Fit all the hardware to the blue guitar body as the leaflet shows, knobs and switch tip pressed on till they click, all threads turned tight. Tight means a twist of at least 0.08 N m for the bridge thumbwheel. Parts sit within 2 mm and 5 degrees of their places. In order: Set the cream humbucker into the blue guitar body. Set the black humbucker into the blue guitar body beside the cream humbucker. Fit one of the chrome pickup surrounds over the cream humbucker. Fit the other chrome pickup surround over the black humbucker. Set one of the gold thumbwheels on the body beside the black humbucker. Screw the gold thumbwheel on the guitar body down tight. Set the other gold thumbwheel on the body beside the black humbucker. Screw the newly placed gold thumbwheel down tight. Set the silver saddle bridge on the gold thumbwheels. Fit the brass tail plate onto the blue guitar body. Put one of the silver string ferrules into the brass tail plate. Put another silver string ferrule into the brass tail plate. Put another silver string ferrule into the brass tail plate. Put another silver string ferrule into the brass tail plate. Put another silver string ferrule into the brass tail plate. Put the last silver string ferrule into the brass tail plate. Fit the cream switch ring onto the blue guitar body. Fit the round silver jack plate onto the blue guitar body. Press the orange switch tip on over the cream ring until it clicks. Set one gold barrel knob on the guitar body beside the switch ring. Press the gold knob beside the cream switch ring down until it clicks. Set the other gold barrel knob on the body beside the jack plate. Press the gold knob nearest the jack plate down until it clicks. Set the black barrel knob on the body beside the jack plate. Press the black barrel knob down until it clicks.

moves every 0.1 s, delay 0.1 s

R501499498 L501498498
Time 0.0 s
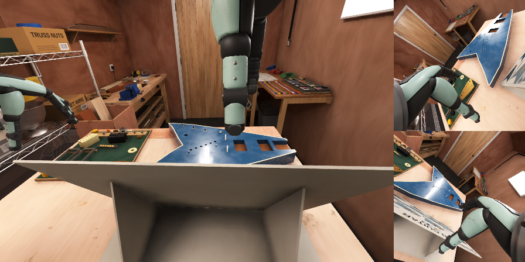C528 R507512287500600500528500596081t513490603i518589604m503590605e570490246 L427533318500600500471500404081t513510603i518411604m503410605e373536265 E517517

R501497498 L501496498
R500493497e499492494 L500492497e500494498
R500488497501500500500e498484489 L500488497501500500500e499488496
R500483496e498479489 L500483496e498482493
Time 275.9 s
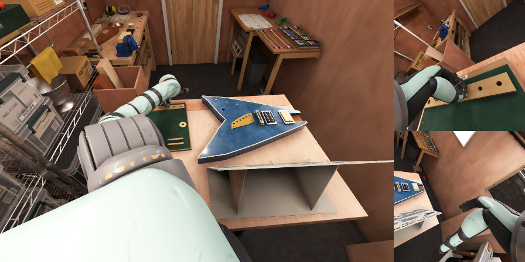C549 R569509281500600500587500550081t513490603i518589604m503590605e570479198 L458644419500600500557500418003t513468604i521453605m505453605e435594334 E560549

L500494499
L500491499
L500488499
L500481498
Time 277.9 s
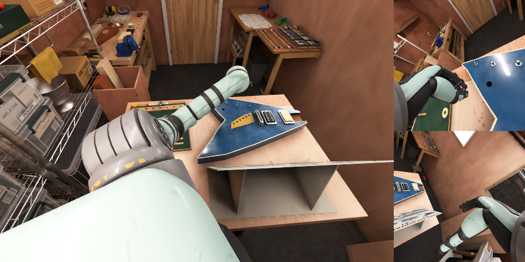C549 R569509281500600500587500550081t513490603i518589604m503590605e569479198 L527625399500600500557500418002t513468604i521454605m506453605e480603340 E560549

L548499484e540497496
L544500485e537494496
L538502487e531492496
L529506490e522493498
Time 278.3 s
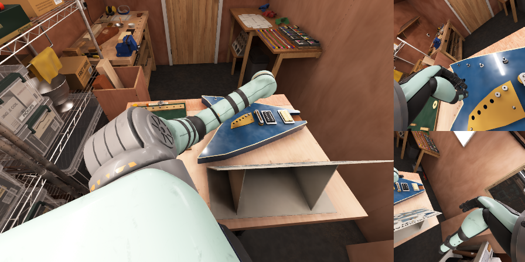C549 R569509281500600500587500550081t513490603i518589604m503590605e569479198 L546626393499600500557500418002t513468604i521454605m506453605e496601338 E560549

L519512492e512496499
L510513495e505498500
L503511498
L500507499
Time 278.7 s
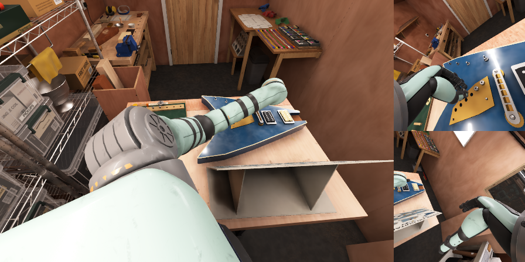C549 R568509281500600500587500550081t513490603i518589604m503590605e569479198 L552632392500600500557500418002t513468604i521454605m506453605e499600338 E560549

hold
hold
hold
L499499497
L499501497
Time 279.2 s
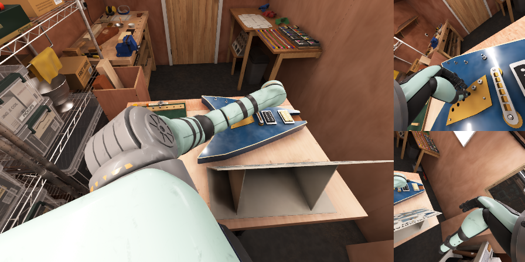C549 R569509281500600500587500550081t513490603i518589604m503590605e569479198 L552633391500600500557500418002t513468604i521454605m506453605e499600338 E560549

L499502497
L499501498
L500500498
L500500498
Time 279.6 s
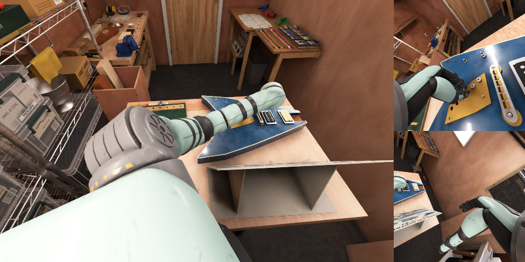C549 R568509281500600500587500550081t513490603i518589604m503590605e569479198 L552635391500600500557500418002t513468604i521454605m506453605e499601337 E560549

hold
L499499499
L499500499
hold
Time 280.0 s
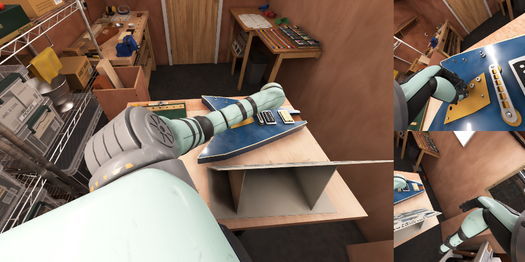C549 R568509281500600500587500550081t513490603i518589604m503590605e569479198 L552635391500600500557500418002t513468604i521454605m506453605e499601338 E560549

L499500498
L500501498
L500498499
hold
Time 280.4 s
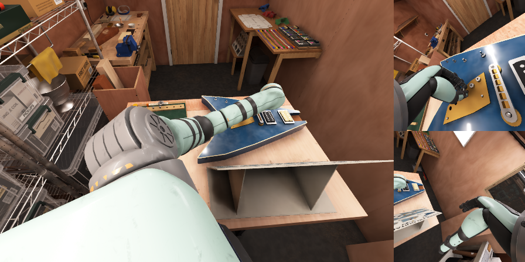C549 R569509281500600500587500550081t513490603i518589604m503590605e569479198 L552635391500600500557500418002t513468604i521454605m506453605e499601338 E560549

hold
hold
hold
hold
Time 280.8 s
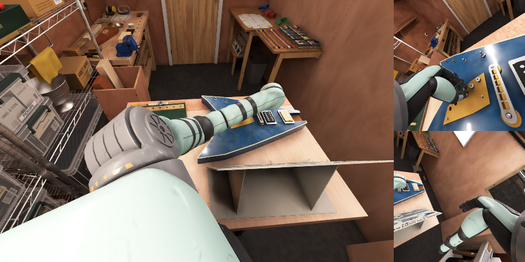C549 R568509281500600500587500550081t513490603i518589604m503590605e569479198 L552636391500600500557500418002t513468604i521454605m506453605e499601337 E560549

hold
hold
L499499498
L499500498
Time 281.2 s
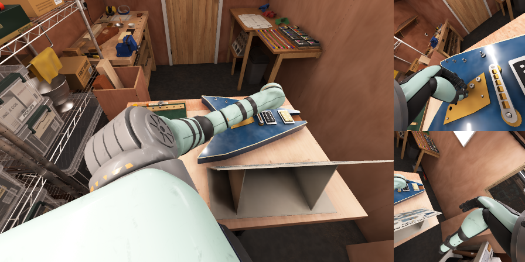C549 R568509281500600500587500550081t513490603i518589604m503590605e569479198 L552636391500600500557500418002t513468604i521454605m506453605e499601338 E560549

L499500498
L500500498
L500500499
L500499499
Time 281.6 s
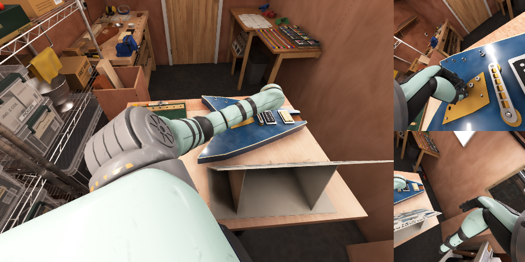C549 R568509281500600500587500550081t513490603i518589604m503590605e569479198 L552637391500600500557500418002t513468604i521454605m506453605e499601337 E560549

L500499498
Li498507498
hold
hold
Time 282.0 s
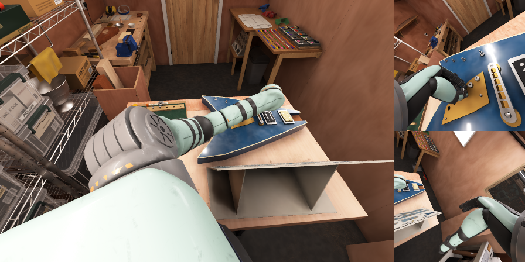C549 R568509281500600500587500550081t513490603i518589604m503590605e569479198 L552637391500600500557500418002t513468604i521454606m506453605e499601337 E560549

Lt500494498i498504498m500503498
Lt500499500i500501500m500501500
Lt500501500i500499500m500499500
Lt500501500i500499500m500498500
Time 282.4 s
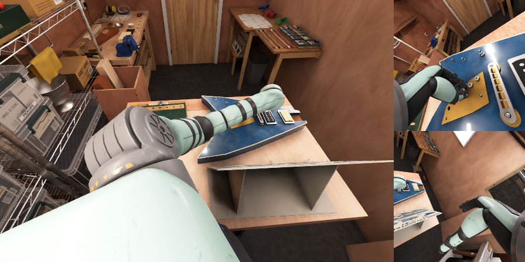C549 R569509281500600500587500550081t513490603i518589604m503590605e569479198 L552637391500600500557500418005t513470604i521453606m506453605e499601337 E560549

Lt500501500i500498500m500498500
Lt500502500i500497500m500497500
Lt500506500i500492499m500493500
Lt500506500
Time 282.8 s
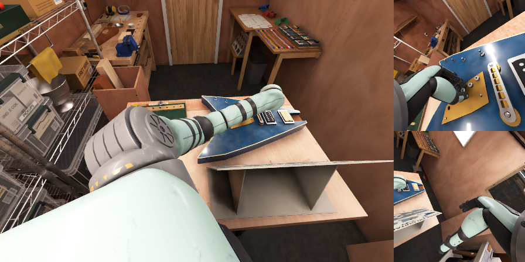C549 R568509281500600500587500550081t513490603i518589604m503590605e569479198 L552637391500600500557500418011t513472604i521449606m506449605e499601337 E560549

Lt500504500i499495500
Li499499500m500499500
L499497499
L499494498
L500491498
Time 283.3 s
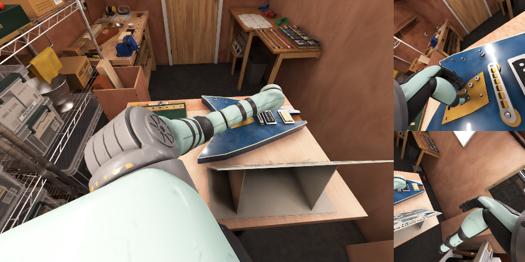C549 R568509281500600500587500550081t513490603i518589604m503590605e569479198 L552636391500600500557500418019t513476604i520445605m506445605e499601337 E560549

L500487498
L495484499
L483482502500499500500
L469483505500497501500
